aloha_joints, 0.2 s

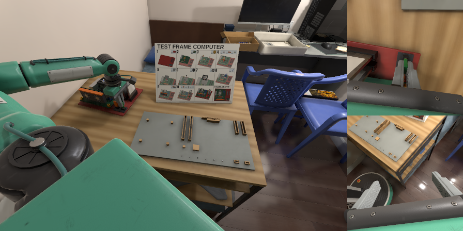R joints 134 71 -124 119 -49 54 137, 502 -245 287, 18 66 -73, 97 -22 4, 110. L joints 81 102 -94 110 87 -77 -59, 373 610 58, 1 0 -100, -93 -37 -1, 7. Torso joints 599. Base. Head 40 47. Camera 113 51 569, 52 44 -73, 64 -77 0
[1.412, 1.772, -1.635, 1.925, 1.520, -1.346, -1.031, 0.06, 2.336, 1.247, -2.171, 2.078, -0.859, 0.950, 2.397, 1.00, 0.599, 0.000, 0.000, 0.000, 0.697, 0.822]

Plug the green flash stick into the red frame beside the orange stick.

[1.400, 1.765, -1.651, 1.917, 1.514, -1.322, -1.031, 0.00, 2.335, 1.243, -2.171, 2.076, -0.858, 0.949, 2.398, 1.00, 0.598, 0.000, 0.000, 0.000, 0.697, 0.822]
